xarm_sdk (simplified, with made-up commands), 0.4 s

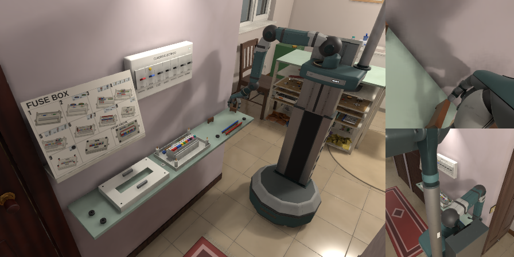R 177 -495 39, 2 -2 -100, 18 -98 2, 38, tips 15 10 125, 15 82 125, 6 43 74. Base. Camera 1618 356 936, -63 -55 -56, -67 74 3
arm.set_servo_cartesian([177.4, -495.3, 38.6, 178.6, -0.7, 10.6])
arm.set_gripper_position(333)
arm.move_thumb(15.2, 10.0, 124.6)
arm.move_index(15.5, 82.2, 125.5)
arm.move_middle(6.4, 43.0, 73.7)
base.move(0.0, 0.0, 0.0)

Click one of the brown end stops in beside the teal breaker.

arm.set_servo_cartesian([177.3, -495.3, 38.7, 178.6, -0.7, 10.6])
arm.set_gripper_position(263)
arm.move_thumb(15.2, 13.9, 124.6)
arm.move_index(15.5, 74.7, 125.5)
arm.move_middle(6.4, 43.7, 73.1)
